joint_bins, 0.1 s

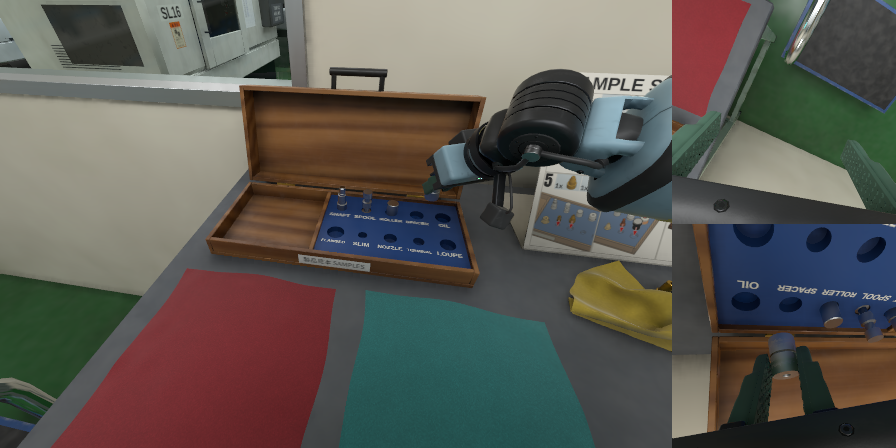R joints 133 50 -88 107 -114 70 -128, 642 -219 108, 63 11 -77, -18 98 -1, 23. L joints 15 127 40 96 126 -99 29, 461 381 249, 0 0 -100, 0 100 0, 110. Torso joints 262. Base. Head -5 40. Camera 242 -7 372, 76 -7 -64, -9 -100 0

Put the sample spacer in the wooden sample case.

125 127 127 127 127 125 125 42 128 128 128 128 128 128 128 255 128 128 128 128 128 128
